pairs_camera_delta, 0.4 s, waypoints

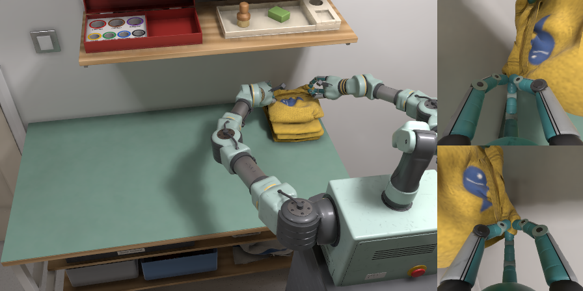R 370 -223 1781, -60 -4 80, 50 -80 33, 2, tips 0 -7 147, 7 7 147, -10 4 146. L 200 -206 1760, 39 -15 91, 71 68 -20, 0, tips 0 7 147, 7 -7 146, -8 0 147. Base. Camera 1993, 1 -71 -70

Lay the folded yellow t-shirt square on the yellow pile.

R: position x=-1 y=+1 z=+10 grip=+53 thumb thumb_x=+0 thumb_y=-29 thumb_z=+0 index index_x=+24 index_y=+10 index_z=-1 middle middle_x=-22 middle_y=+15 middle_z=+0 | L: position x=-2 y=+1 z=+9 grip=+52 thumb thumb_x=+0 thumb_y=+27 thumb_z=+0 index index_x=+23 index_y=-10 index_z=+1 middle middle_x=-22 middle_y=-17 middle_z=+0
